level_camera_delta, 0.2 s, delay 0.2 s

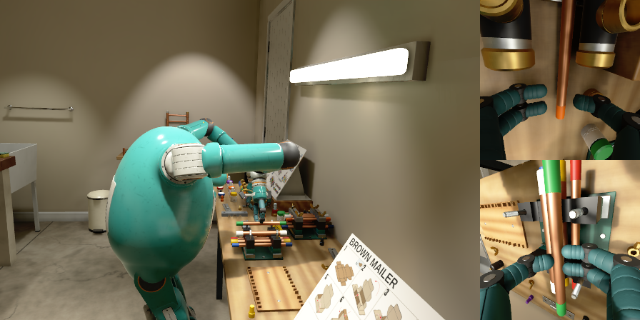R 99 508 1350, 5 88 -48, -9 48 87, 9, tips 0 -16 130, 12 10 131, -12 10 131. L 125 576 1754, 27 96 3, 96 -28 10, 30, tips 0 24 130, 12 -23 131, -12 -23 131. Base. Camera 607, 1 19 98, 100 -3 0

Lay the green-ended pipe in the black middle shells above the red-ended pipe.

R497518500499499500491t500510494i500492496m500492496 L500500500t500500500i500500500m500500500 B500500500
